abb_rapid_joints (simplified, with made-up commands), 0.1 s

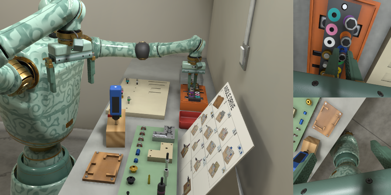R joints 154 64 -99 112 -118 152 -157, 378 -316 312, 1 0 -100, -53 -84 0, 110. L joints 92 39 -57 58 119 -135 -15, 638 376 91, 1 0 -100, -98 -18 0, 14. Torso joints 225. Base. Camera 807 -1031 631, -25 88 -40, 96 29 4
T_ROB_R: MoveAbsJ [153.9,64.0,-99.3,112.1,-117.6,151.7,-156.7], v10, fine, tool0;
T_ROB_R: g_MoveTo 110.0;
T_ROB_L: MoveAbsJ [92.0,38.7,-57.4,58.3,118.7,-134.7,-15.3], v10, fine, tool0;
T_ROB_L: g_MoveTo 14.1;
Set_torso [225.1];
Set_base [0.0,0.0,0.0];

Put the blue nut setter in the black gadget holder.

T_ROB_L: MoveAbsJ [92.0,38.8,-57.5,58.6,118.8,-134.7,-15.0], v20, fine, tool0;
T_ROB_L: g_MoveTo 29.1;
